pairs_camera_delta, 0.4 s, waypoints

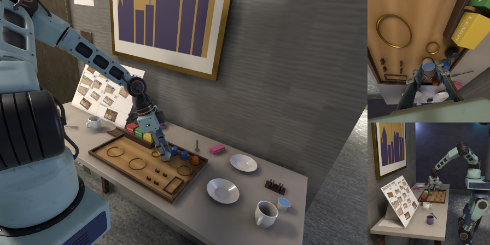R -72 116 796, 33 85 42, 3 -45 89, 36. Base. Camera 521, 10 -88 -46

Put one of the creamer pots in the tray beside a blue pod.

position x=+0 y=+1 z=+1 rotation rx=+0.0 ry=+0.2 rz=+0.1 grip=+15
